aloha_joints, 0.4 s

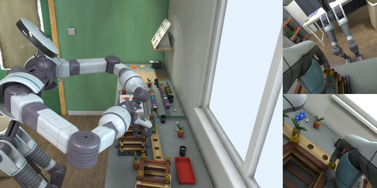R joints 108 44 -93 118 44 -73 75, 697 -72 117, 1 0 -100, 99 12 1, 8, tips 24 38 133, 27 76 135, 9 56 79. L joints 112 36 -97 102 122 -85 -98, 567 59 117, -1 -1 -100, 94 34 -1, 8, tips 25 -38 133, 27 -76 135, 9 -56 79. Torso joints 442. Base. Camera 602 -1278 976, 5 91 -42, 100 -4 3
[1.963, 0.631, -1.695, 1.777, 2.129, -1.486, -1.718, 0.07, 0.025, -0.038, 0.133, 0.027, -0.076, 0.135, 0.009, -0.056, 0.079, 1.879, 0.776, -1.622, 2.068, 0.761, -1.266, 1.310, 0.07, 0.024, 0.038, 0.133, 0.027, 0.076, 0.135, 0.009, 0.056, 0.079, 0.442, 0.000, 0.000, 0.000]

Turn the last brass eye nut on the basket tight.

[1.978, 0.663, -1.711, 1.802, 2.137, -1.398, -1.615, 0.07, 0.025, -0.037, 0.133, 0.027, -0.076, 0.135, 0.009, -0.056, 0.079, 1.895, 0.797, -1.632, 2.058, 0.810, -1.170, 1.167, 0.06, 0.024, 0.037, 0.133, 0.027, 0.076, 0.135, 0.009, 0.055, 0.079, 0.442, 0.000, 0.000, 0.000]
